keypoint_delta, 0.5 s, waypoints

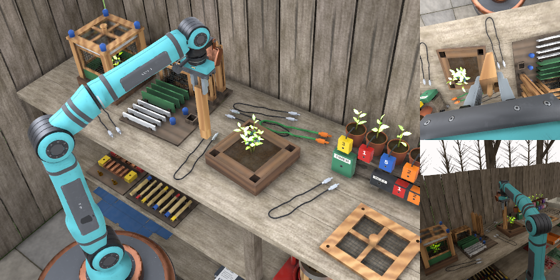R -129 1118 1442, 0 100 1, -82 -1 58, 30. Base. Camera 2298, -6 69 73, 100 9 0

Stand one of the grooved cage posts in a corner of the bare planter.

R589516361490499502511500492 B500500500
